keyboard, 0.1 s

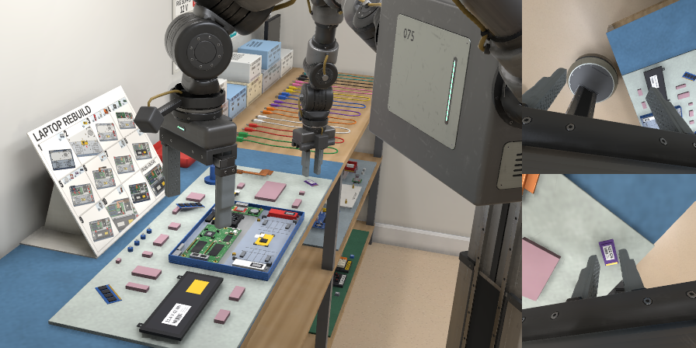R 169 721 1848, 0 100 0, 85 0 53, 28. L -68 395 881, 0 100 0, -62 0 79, 110. Base. Camera 766, 2 37 93, 100 -4 0

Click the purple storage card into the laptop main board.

R> f2 s1
